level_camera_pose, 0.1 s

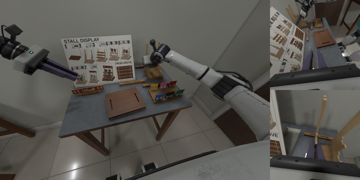R 90 371 623, -17 69 70, 97 0 23, 6. L -294 267 349, 69 71 16, 23 0 -97, 19. Base. Head -14 46. Camera 1239, 0 72 69, 100 0 0
R523593406483569570597500523006 L427567337569571516523500403019 B500500500 E500500

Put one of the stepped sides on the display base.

R523591406483569570597500523000 E499500
